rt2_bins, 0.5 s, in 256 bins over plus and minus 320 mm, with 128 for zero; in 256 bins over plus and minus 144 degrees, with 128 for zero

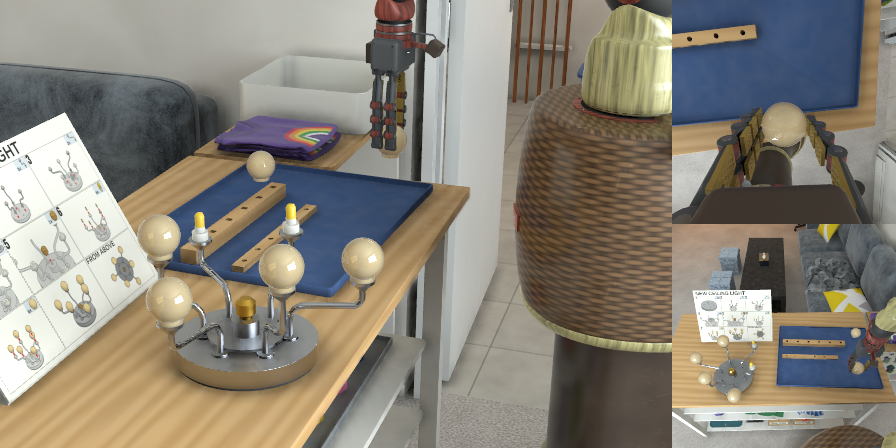R 397 -272 1022, 0 -1 -100, -40 -92 1, 55. Base. Camera 436 1673 1602, 3 -93 -36, -100 -3 0

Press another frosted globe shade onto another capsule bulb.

0 145 178 146 128 128 142 167 128 128 128
